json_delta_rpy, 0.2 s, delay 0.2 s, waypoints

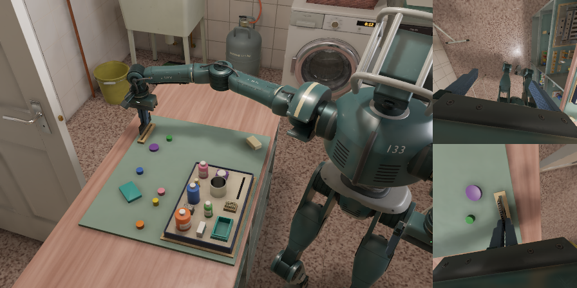R 197 -800 82, 0 0 -100, 34 -94 0, 4. L 362 206 278, 0 0 -100, 0 -100 0, 110. Base. Camera 962 113 1024, -59 -44 -68, -59 81 -1

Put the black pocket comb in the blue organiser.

{"right": {"position": {"x": -0.5, "y": 0.5, "z": 3.7}, "grip": 0.00}, "left": {"position": {"x": 0.0, "y": -0.1, "z": 0.0}}, "base": {"forward": 0.0, "left": 0.0, "turn_left": -0.2}}
